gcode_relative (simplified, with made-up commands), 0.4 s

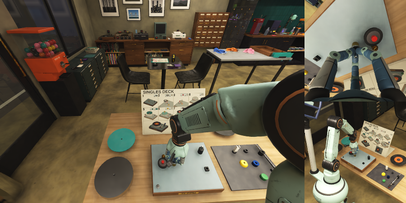R 347 77 100, -1 -1 -100, 90 44 -1, 3, tips 0 -8 147, 8 5 147, -10 6 146. Base. Camera 60 205 681, 79 -5 -61, -6 -100 0

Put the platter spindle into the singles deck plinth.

G91 G1 X0.2 Y0.0 Z7.1 A0.0 B0.0 C0.0 S15.3
M100 (thumb) 0.0 -9.8 1.2
M100 (index) 9.6 5.0 1.8
M100 (middle) -9.6 5.5 1.8
